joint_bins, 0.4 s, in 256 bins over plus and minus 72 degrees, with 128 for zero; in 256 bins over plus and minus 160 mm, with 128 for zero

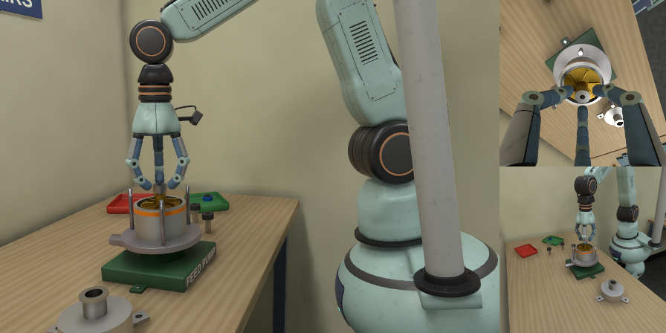R joints -22 4 108 -5 58 -94, 379 150 179, 0 0 -100, -47 88 0, 34, tips 0 -25 146, 22 13 146, -22 12 146. Torso joints 165. Base. Camera 26 799 356, 25 -95 -20, -97 -26 0

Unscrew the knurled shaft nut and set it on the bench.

128 128 128 127 128 220 63 128 128 128 128 128 128 128 128 128 128 128 128 128
